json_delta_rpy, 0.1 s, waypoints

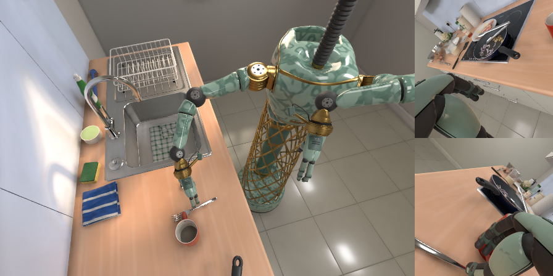R 462 -348 974, 11 11 -99, 87 46 15, 20, tips 12 23 104, 18 56 106, 3 56 105. L 351 -19 1183, 0 0 -100, -100 0 0, 81, tips 13 10 103, 18 -89 104, 3 -89 105. Camera 691 -212 1771, -54 -16 -83, -22 98 -4

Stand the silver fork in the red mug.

{"right": {"position": {"x": -4.3, "y": 11.0, "z": -20.7}, "rotation": {"roll": -7.4, "pitch": 1.1, "yaw": 7.7}, "grip": 0.27, "thumb": {"thumb_x": -0.4, "thumb_y": 0.2, "thumb_z": 0.1}, "index": {"index_x": 0.0, "index_y": 0.1, "index_z": 0.0}, "middle": {"middle_x": 0.0, "middle_y": -0.6, "middle_z": 0.0}}, "left": {"position": {"x": 0.2, "y": -0.4, "z": -0.7}, "rotation": {"roll": -0.1, "pitch": 0.0, "yaw": 0.0}}}
